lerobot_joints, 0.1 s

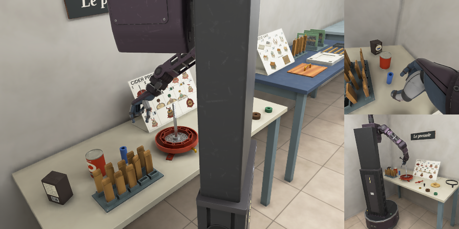R joints -27 49 -10 90 98 -28 -37, 282 -279 167, -10 42 -90, 98 21 -1, 26, tips 13 12 104, 13 66 105, 5 37 62, -8 33 55, -18 33 50. Torso joints 868. Base. Camera -186 537 670, 33 -82 -47, -94 -34 -8
{"j1.pos": -26.8, "j2.pos": 49.2, "j3.pos": -10.5, "j4.pos": 90.3, "j5.pos": 98.2, "j6.pos": -28.0, "j7.pos": -36.8, "grip.pos": 33, "thumb_x.pos": 13.0, "thumb_y.pos": 12.3, "thumb_z.pos": 104.2, "index_x.pos": 12.9, "index_y.pos": 66.0, "index_z.pos": 105.1, "middle_x.pos": 5.2, "middle_y.pos": 36.6, "middle_z.pos": 62.0, "ring_x.pos": -8.1, "ring_y.pos": 33.5, "ring_z.pos": 55.0, "little_x.pos": -18.2, "little_y.pos": 32.7, "little_z.pos": 50.2, "t1.pos": 868.3, "forward.pos": 0.0, "left.pos": 0.0, "turn_left.pos": 0.0}

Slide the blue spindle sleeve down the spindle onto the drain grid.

{"j1.pos": -13.3, "j2.pos": 43.2, "j3.pos": -18.5, "j4.pos": 81.4, "j5.pos": 93.7, "j6.pos": -33.0, "j7.pos": -39.9, "grip.pos": 33, "thumb_x.pos": 13.1, "thumb_y.pos": 12.0, "thumb_z.pos": 104.1, "index_x.pos": 13.0, "index_y.pos": 66.1, "index_z.pos": 105.0, "middle_x.pos": 5.2, "middle_y.pos": 36.6, "middle_z.pos": 61.9, "ring_x.pos": -8.2, "ring_y.pos": 33.5, "ring_z.pos": 54.4, "little_x.pos": -18.1, "little_y.pos": 32.7, "little_z.pos": 50.3, "t1.pos": 868.3, "forward.pos": 0.0, "left.pos": 0.1, "turn_left.pos": 0.0}
